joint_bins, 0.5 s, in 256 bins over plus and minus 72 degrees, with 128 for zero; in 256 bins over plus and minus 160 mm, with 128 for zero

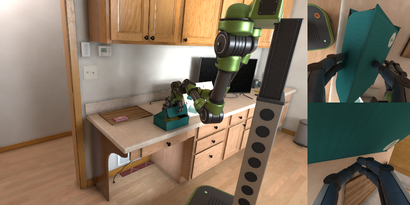R joints 4 14 83 0 -88 -85, 599 -162 839, 22 63 -74, 1 76 65, 0, tips 0 -2 144, 12 4 146, -12 4 146. L joints -45 6 104 -26 -68 -145, 476 -92 905, 15 -6 -99, 97 -17 15, 58, tips 0 37 145, 12 -36 147, -12 -39 146. Torso joints 661. Base. Camera -102 1164 1413, 49 -81 -32, -84 -54 5

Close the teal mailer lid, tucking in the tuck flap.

128 128 128 128 128 128 0 128 117 133 128 137 132 128 137 132 124 117 129 113 147 143 88 128 124 127 128 131 127 128 129 128 128 128 128 128
